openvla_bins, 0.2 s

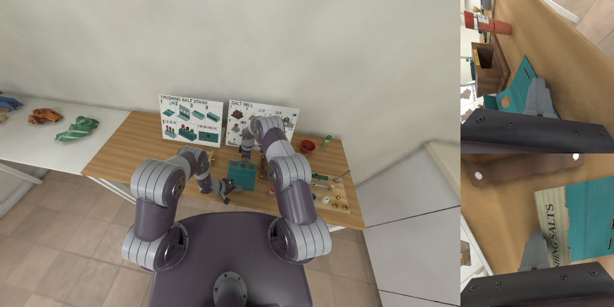R 98 40 957, 1 63 78, -19 76 -62, 0. L 54 199 881, 78 19 60, -57 60 56, 0. Base. Camera 853, 0 -57 -82

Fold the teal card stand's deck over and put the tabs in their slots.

126 137 112 126 128 128 1 128 128 128 128 128 128 1 128 128 128
